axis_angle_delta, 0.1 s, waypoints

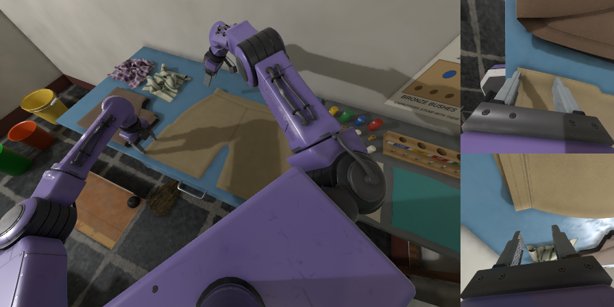R 715 -351 901, 29 17 -94, -51 86 0, 54. L 600 37 831, 0 0 -100, 50 -86 0, 61. Base. Head -35 62. Camera 103 -37 1432, 38 -27 -88, -57 -82 0

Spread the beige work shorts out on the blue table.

right position: 0.0 0.0 0.0; rotation: -0.21 0.81 0.54 0.4
left position: 0.0 0.0 -0.9; rotation: 0.38 0.34 0.86 0.6
base: 0.0 0.0 0.0
head: 0.6 0.0
